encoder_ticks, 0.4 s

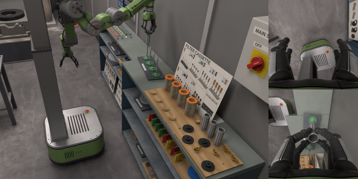R joints -19 39 48 28 118 149 137, 625 -19 993, 2 -1 -100, 100 0 2, 5, tips 19 -10 147, 18 11 147, -18 13 147, -18 -11 147. L joints 92 -24 19 81 27 -90 93, 73 433 575, 0 0 -100, 93 -36 0, 126, tips 18 74 147, 18 -74 147, -18 -74 147, -18 74 147. Torso joints 675. Base. Camera -84 -1524 1622, 31 76 -57, 93 -36 3
1837,2487,2590,2363,3392,3741,3610,5,19,-10,147,18,11,147,-18,13,147,-18,-11,147,3096,1770,2260,2975,2355,1020,3109,126,18,74,147,18,-74,147,-18,-74,147,-18,74,147,675,0,0,2048

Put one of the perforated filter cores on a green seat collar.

1835,2445,2437,2494,3496,3601,3719,3,18,-9,146,18,10,147,-18,12,147,-18,-10,147,3097,1770,2260,2974,2355,1020,3108,126,18,74,147,18,-74,147,-18,-74,147,-18,74,147,675,0,0,2048
